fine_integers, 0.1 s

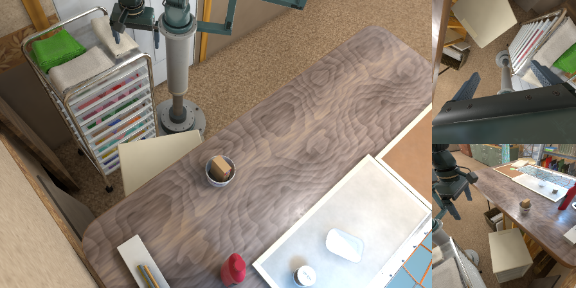R 423 -71 1224, 0 0 -100, 0 -100 0, 110. Camera 1165 149 2032, -46 5 -89, -7 99 10
42258,-7058,122415,31412,5,1,11000

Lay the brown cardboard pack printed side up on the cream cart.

42258,-7058,122415,31412,5,1,11000
